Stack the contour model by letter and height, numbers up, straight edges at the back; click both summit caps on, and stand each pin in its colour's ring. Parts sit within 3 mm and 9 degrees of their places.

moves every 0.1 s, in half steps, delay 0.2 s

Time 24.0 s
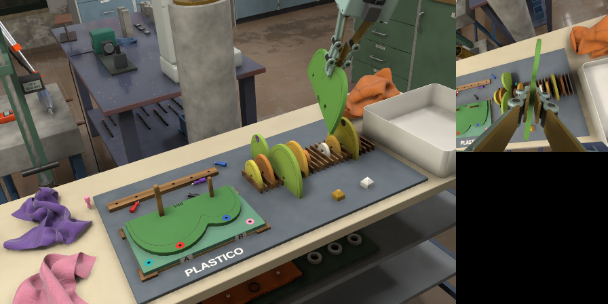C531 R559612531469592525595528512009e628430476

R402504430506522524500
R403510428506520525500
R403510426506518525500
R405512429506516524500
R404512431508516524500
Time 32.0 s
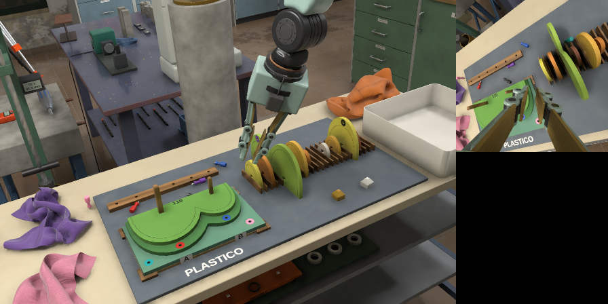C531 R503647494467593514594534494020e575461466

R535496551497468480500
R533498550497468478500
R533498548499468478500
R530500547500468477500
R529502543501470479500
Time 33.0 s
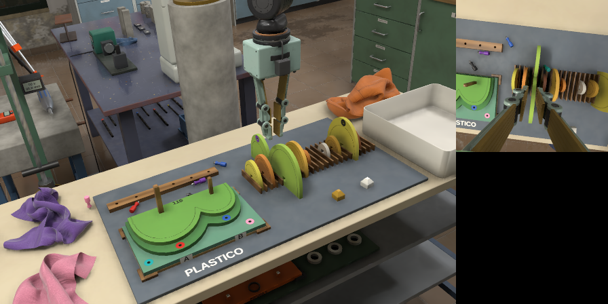C531 R518646517499600499590502544020e579464486

hold
R500502500
hold
hold
R500508500
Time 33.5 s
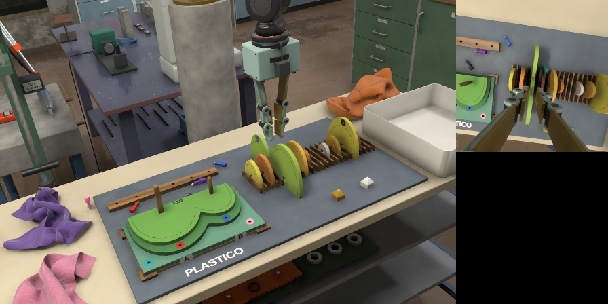C531 R519647517500600500590500544020e578466486

R500518500
R500530500
R500536500
R500540500
R500540500
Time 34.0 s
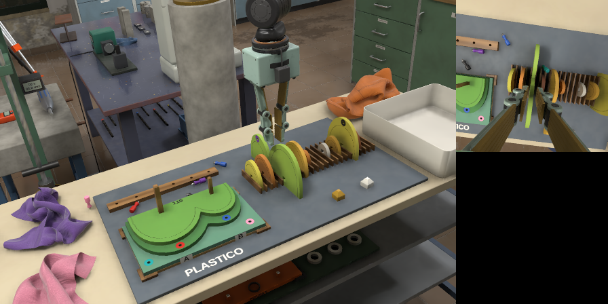C531 R519652517500600500590500544020e576468487

R500534500
R500524500
R500512500
hold
hold
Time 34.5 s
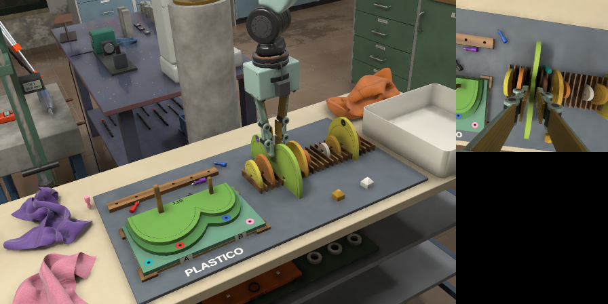C531 R519660517500600500590500544020e572474489

R500498500500500500480
hold
R500500500
hold
hold
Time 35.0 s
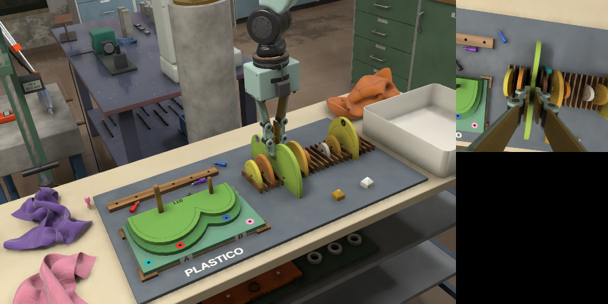C531 R519660517500600500590500544010e572474489

hold
R500498500
R500484500
R500464500
R498432499
R496410499499500502500
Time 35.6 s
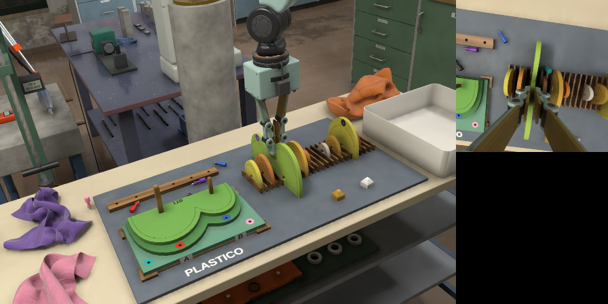C531 R519658517500600500590500544009e572473489

R493412491500506506500
R485430484500512511500
R474458473500520517500
R466478466501526522500
R462488463501530526500
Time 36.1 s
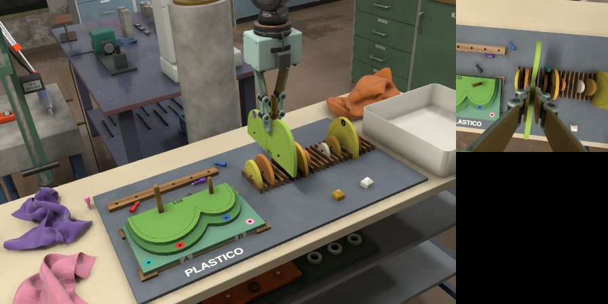C531 R516639515494600501592505539009e582460483

R461490462503530527500
R461488460503530527500
R457490459503530527500
R457488459503530527500
R456488456504530525500
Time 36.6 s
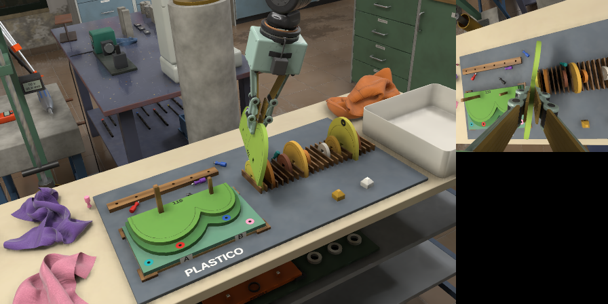C531 R506636505473596508596526514009e585454475

R454486456506530525500
R453486455507530526500
R453488455509528527500
R451488454512528526500
R453488453512528526500
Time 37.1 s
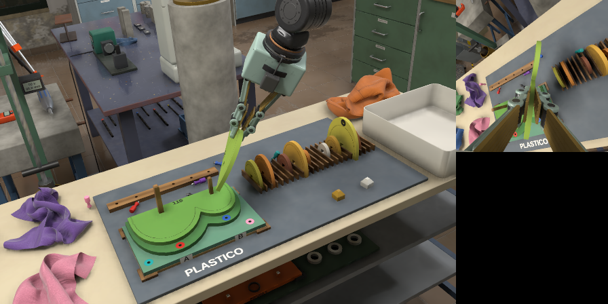C531 R495633495455586523587548490009e582453462

R453486453514526526500
R455488454515526529500
R453490453515526529500
R454492456517524530500
R456500458519524528500
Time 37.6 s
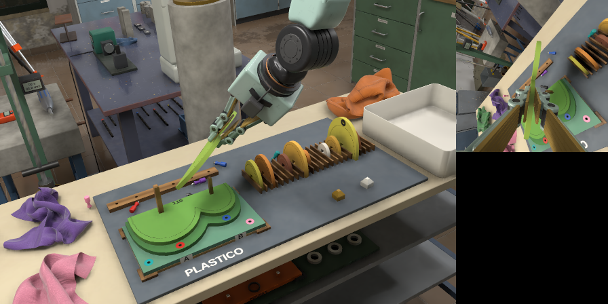C531 R483630483445571544569568477009e572458444

R459514462519524528500
R461528462522524527500
R466536466522524527500
R467542467521524529500
R470542470521522529500
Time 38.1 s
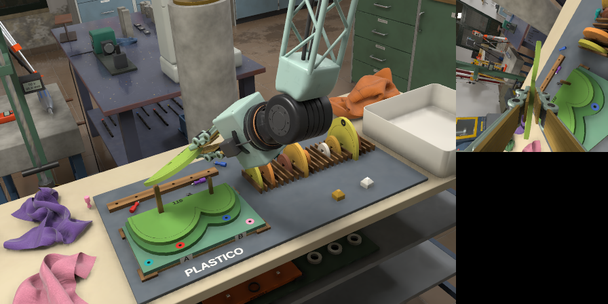C531 R473633473443549566546586476009e556475422

R470542472523520530500
R472540473521520529500
R474538473521520531500
R478540477518516528500
R485540482515512523500
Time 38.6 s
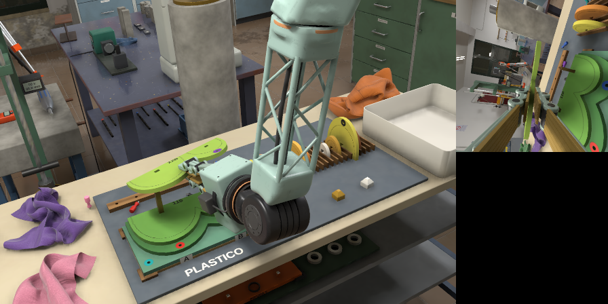C531 R465642466450522584519597485009e540507403

R491534488509506516500
R496526494
R498514499
R499506502500498500500
R500500500
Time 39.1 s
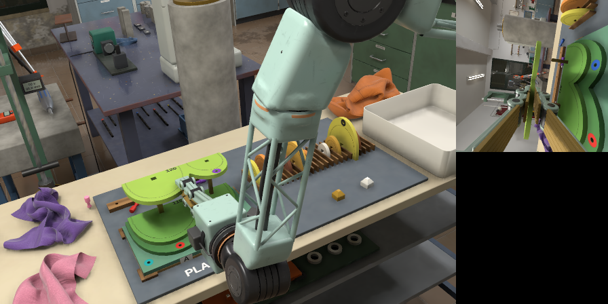C531 R463651462456507589503600493009e532531394

hold
hold
hold
R502504501
R502508501
R502514501
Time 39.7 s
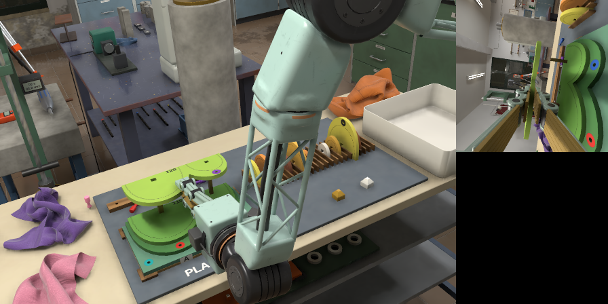C531 R463651462456508589503600493009e532531394

R502520501500500500500
R500530500
R500536500
R500536500500498500500
R500532500
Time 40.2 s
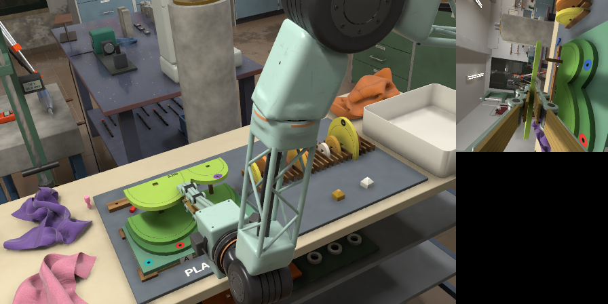C531 R463655462456508589503600493009e531535394

R500534500
R500538500
R501532498
R501522498
hold
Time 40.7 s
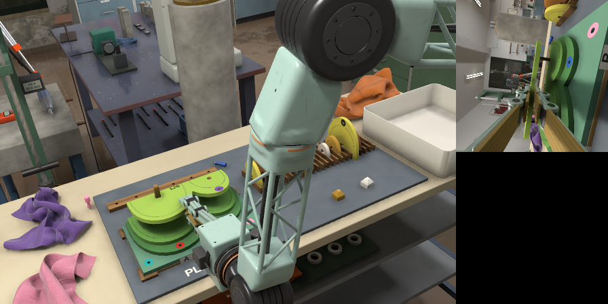C531 R463665463455508589503600493009e529544394

hold
hold
R500500500500500500511
R500500500500500500500
hold
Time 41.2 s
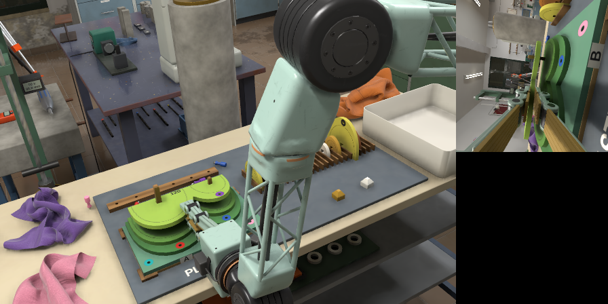C531 R463668462455508589504600493009e529546394

hold
R501504498500500500500
R504504495496500499500
R507504488493500495500
R512504479488500493500
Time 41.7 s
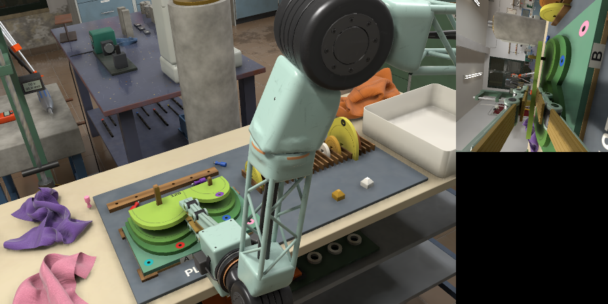C531 R463667462455509589504600492020e529545394

R512504473486500493500
R514502473484500492500
R515500471488502493500
R515494469491502495500
R519488471494500494500
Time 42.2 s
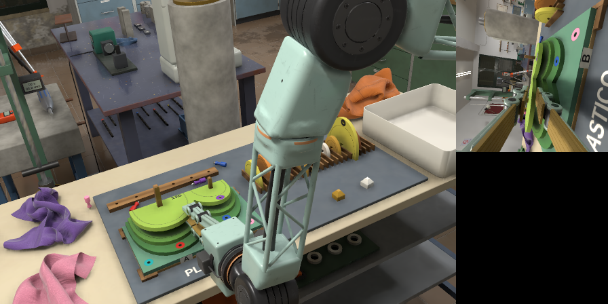C531 R466668458455519587509598483020e531537391

R527480484495496490500
R535478504495492483500
R542482524494488475500
R547486541491484467500
R550490550489484466500
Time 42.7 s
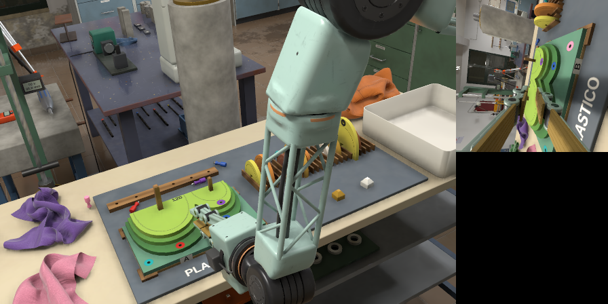C531 R472665453455528585518596478020e535526388

R552490551487484465500
R555492552487486465500
R559488555487484465500
R559488555484484467500
R562488559483484466500
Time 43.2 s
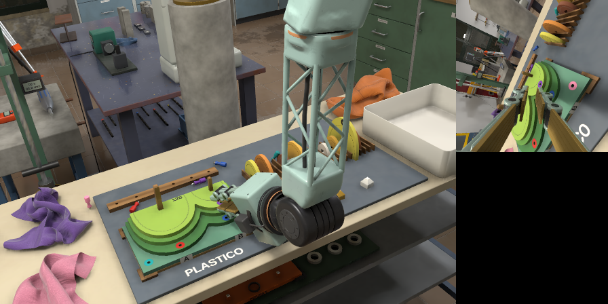C531 R485662464453547574547585476020e540505404

R565488562482484468500
R568488565481482470500
R570486566481482470500
R573486569479480469500
R575486570479480471500
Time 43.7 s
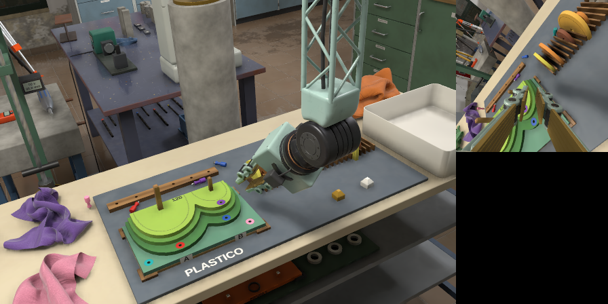C531 R501659479458568559572565476020e550484429

R577486575478478473500
R579484576480478473500
R581484576480476473500
R580484574481476476500
R579484576482474479500
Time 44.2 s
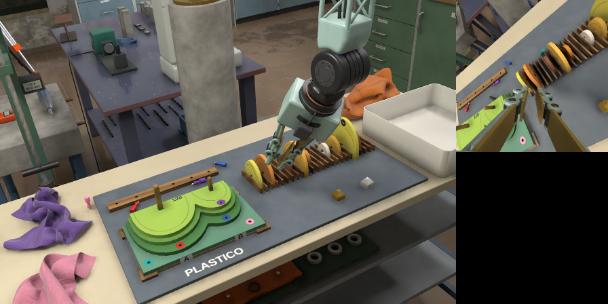C531 R521655497467586540589542484020e567466459

R581484576484472479500
R582484579484472479500
R581484576486470480500
R580486574489470479500
R578490571490468481500
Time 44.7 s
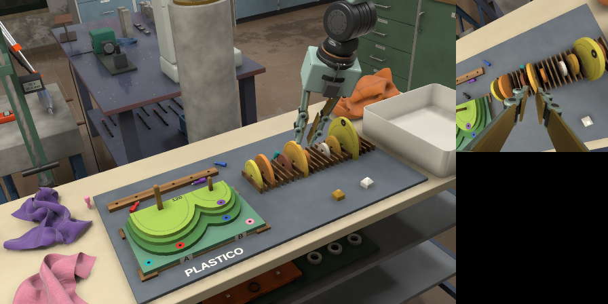C531 R541651516476595519597524502020e588456485

R579492569490468481500
R579494569490468479500
R572492565494470481500
R562496557496472482500
R547502545497478484500
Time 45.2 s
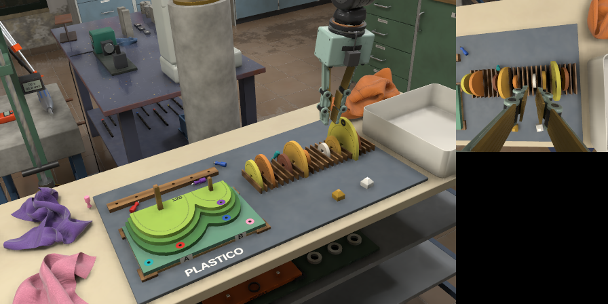C531 R561647534489599504595509529020e604454501

R528508529500486487500
R512510513501492492500
hold
R499502502
hold
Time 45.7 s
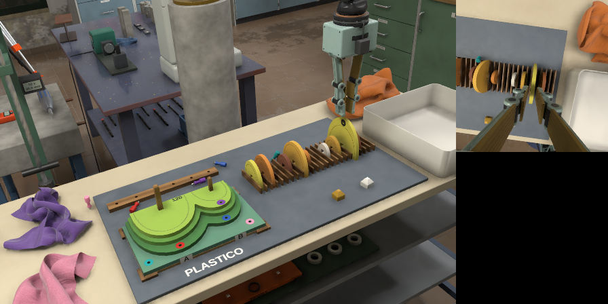C531 R572647544499600499590501545020e607456509

hold
R498508499
R498518499
R500530500
R500536500
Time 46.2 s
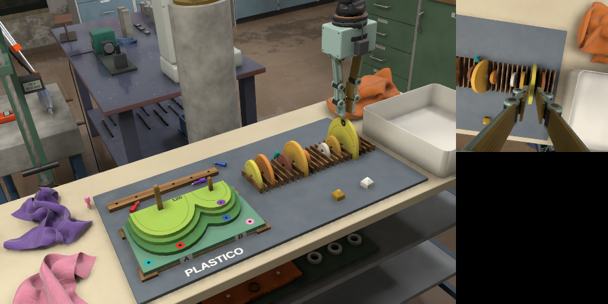C531 R572648544500600500589500545020e607456509

R500532500
R500524500
R500512500
hold
hold
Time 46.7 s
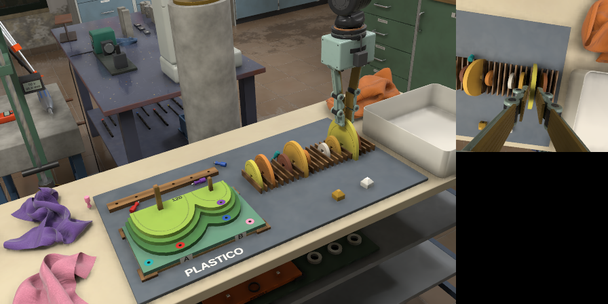C531 R572656544500600499589500545020e603462513

R500498500502500501480
hold
R500500500
hold
hold
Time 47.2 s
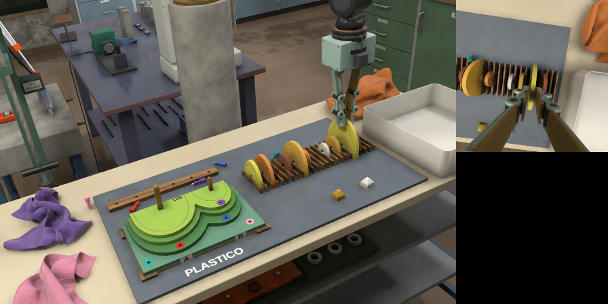C531 R572656544500600500589500545010e603462513

hold
R500498500
R500486500
R498466499
R495440496499502502500
R487422489501506504500
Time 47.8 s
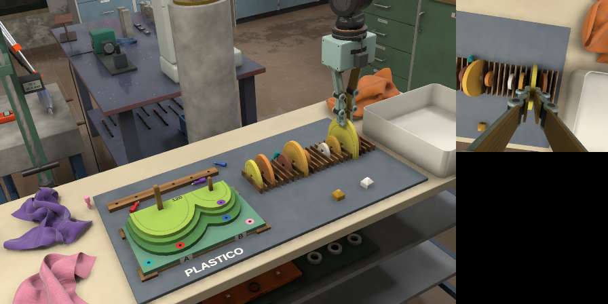C531 R572655544500600500589500545009e603461512

R468424476505512510500
R448440462509518516500
R433454450511524521500
R427458444512526526500
R423458442511528529500
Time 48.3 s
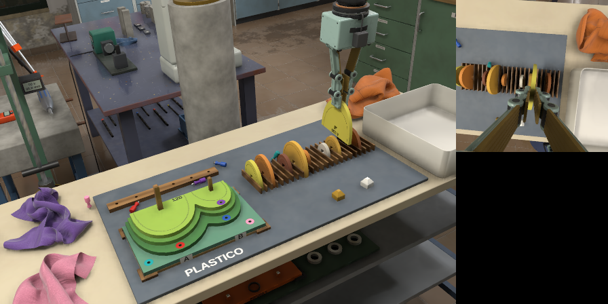C531 R566639539493600505593505537009e610449499

R419460441511528529500
R418462438511526528500
R411466435511524528500
R404476431510524525500
R402490430509524527500
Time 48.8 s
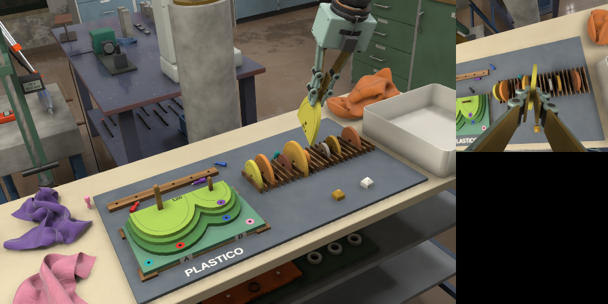C531 R547629525473594520596525516009e609441481

R403498428509522527500
R405500429511520528500
R406504430512520526500
R406506430511520528500
R406506430513520528500
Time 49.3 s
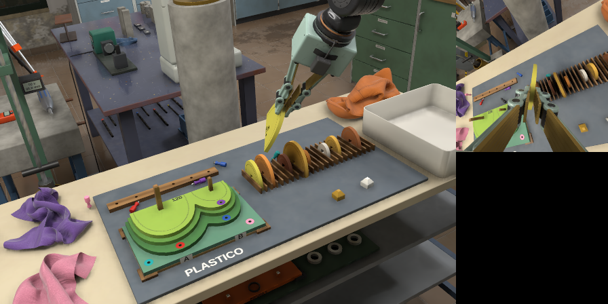C531 R523626507459584536590544499009e594444463

R406504430514520531500
R406506430514518531500
R408506430514518531500
R410508433516518533500
R411512434517520534500
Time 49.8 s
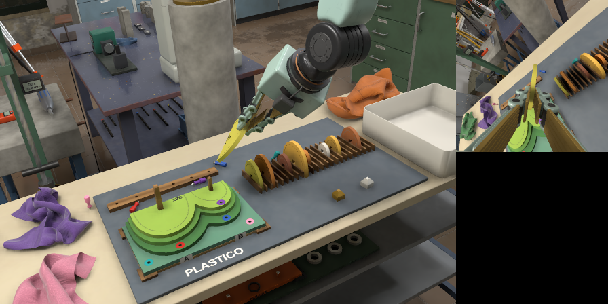C531 R499627489450568553576564490009e574456440

R415520435517520536500
R420532439517520536500
R425540443517518536500
R428544446515518535500
R433544450515518535500
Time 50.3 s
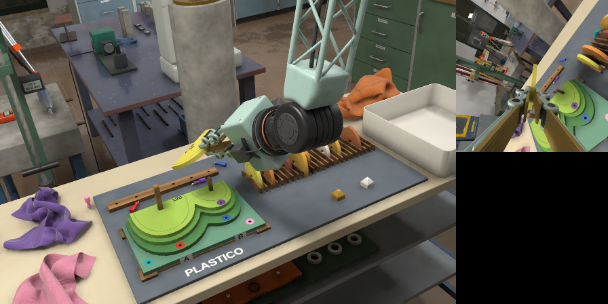C531 R477631472446545571553584487009e554479416

R436540453513516535500
R440538455512516536500
R445538459510516536500
R454540464507512532500
R465540474507508526500
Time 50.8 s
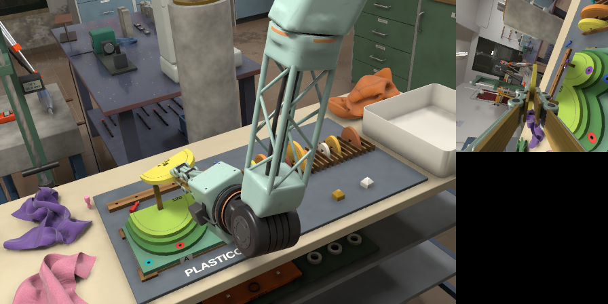C531 R461641459451521585523597490009e539512396

R478534485505502517500
R488528493503498510500
R496514501
hold
R499500502498500499500
